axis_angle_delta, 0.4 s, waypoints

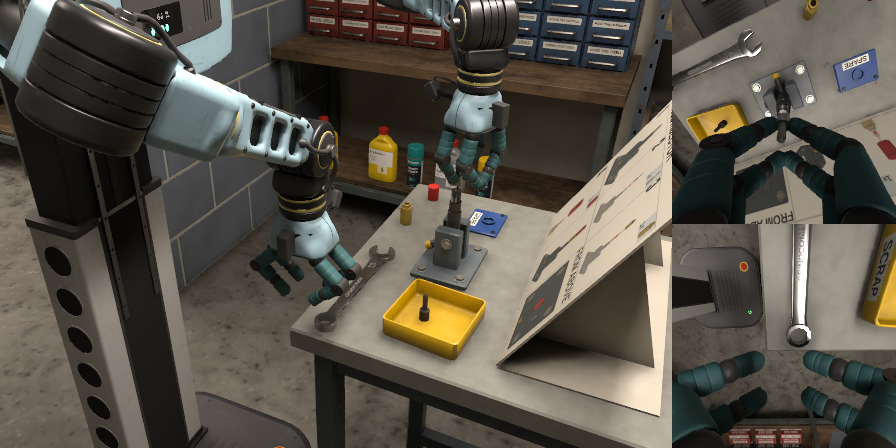R 344 -86 56, 0 0 -100, 100 -3 0, 29, tips 19 -23 109, 19 23 109, -19 23 109, -19 -23 109. L 494 142 162, 0 0 -100, 41 91 0, 7, tips 18 10 129, 19 -13 130, -19 -4 127, -19 6 128. Base. Camera 682 -688 575, -38 77 -51, 90 43 -1

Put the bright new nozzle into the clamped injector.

right position: 0.0 0.0 0.0; rotation: 0.67 -0.01 -0.74 0.3; gripper: 2.9; thumb: 0.0 -0.1 0.0; index: 0.0 0.0 -0.1; middle: 0.0 0.1 -0.1; ring: 0.0 0.0 0.0
left position: 0.0 0.0 -0.6; rotation: 0.55 -0.45 -0.70 0.2; gripper: 0.0; thumb: 0.0 -2.0 -1.1; index: 0.0 3.2 -1.9; middle: 0.0 2.4 -1.6; ring: 0.0 -2.6 -1.7
base: 0.0 0.0 0.0
